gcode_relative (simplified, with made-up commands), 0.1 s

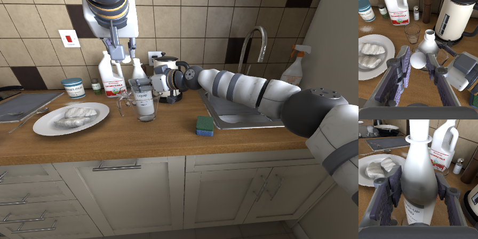R 621 103 167, 56 80 -20, 83 -55 10, 54. L 513 112 282, 81 17 -56, 20 -98 -1, 27. Camera 91 -7 322, 85 -6 -53, -7 -100 0

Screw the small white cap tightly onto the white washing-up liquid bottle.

T1 G91 G1 X-4.8 Y1.3 Z0.0 A-0.6 B-2.7 C-0.1 S44.3
T2 G91 G1 X1.0 Y-0.3 Z-0.7 A0.0 B0.0 C0.0 S0.8
